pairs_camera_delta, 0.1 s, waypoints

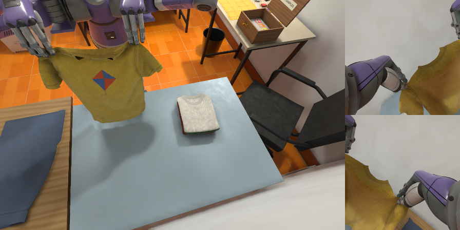R -355 -183 461, 12 73 67, 42 57 -71, 0, tips 15 36 125, 22 49 125, 3 49 126, -13 47 122. L -122 -233 498, -1 76 65, -9 -64 76, 0, tips 14 -37 125, 21 -51 126, 4 -49 127, -13 -47 122. Base. Camera 758, 4 -48 -88

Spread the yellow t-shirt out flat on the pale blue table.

R: position x=-7 y=-16 z=+11 rotation rx=+0.7 ry=-1.0 rz=-1.2 thumb thumb_x=+2 thumb_y=+13 thumb_z=-5 index index_x=-2 index_y=-8 index_z=-3 middle middle_x=+1 middle_y=-5 middle_z=-2 ring ring_x=+0 ring_y=+0 ring_z=+0 | L: position x=-4 y=-17 z=+12 rotation rx=+0.6 ry=+0.8 rz=+1.4 thumb thumb_x=+2 thumb_y=-13 thumb_z=-4 index index_x=-1 index_y=+8 index_z=-3 middle middle_x=+0 middle_y=+5 middle_z=-3 ring ring_x=+0 ring_y=+0 ring_z=+0 | base forward=+0 left=+0 turn_left=+0.0
